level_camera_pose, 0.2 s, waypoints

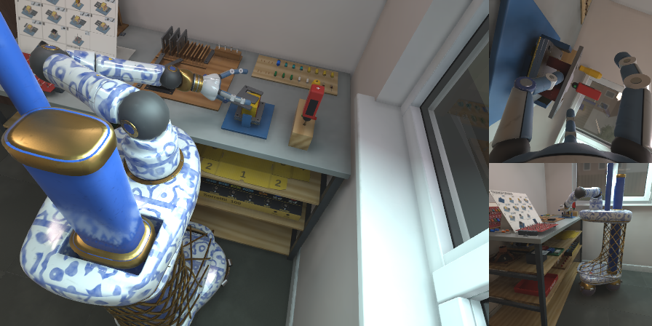R 58 670 854, 95 28 15, 30 -94 -17, 105, tips 0 -21 146, 69 40 147, -69 40 147. Base. Camera 1628, 8 78 62, 99 -10 0
R514667463595528515530406483105t500500500i500500500m500500500 B500500500

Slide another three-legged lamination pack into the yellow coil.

R511667466t500499500
